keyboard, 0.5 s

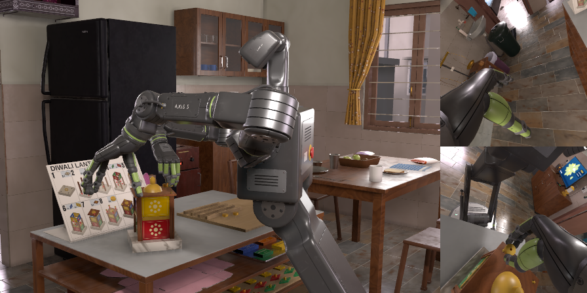R -166 342 1715, 1 100 0, 53 -1 -85, 17, tips 14 25 124, 24 55 126, 6 57 125, -10 43 56, -22 42 51. L -240 249 1151, 0 100 0, 95 1 -31, 96, tips 15 12 123, 21 -106 124, 4 -106 125, -13 -107 122, -28 -104 102. Base. Camera 574, 0 12 99, 100 -1 0

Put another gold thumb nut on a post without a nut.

R> d3 f11 s3 x15
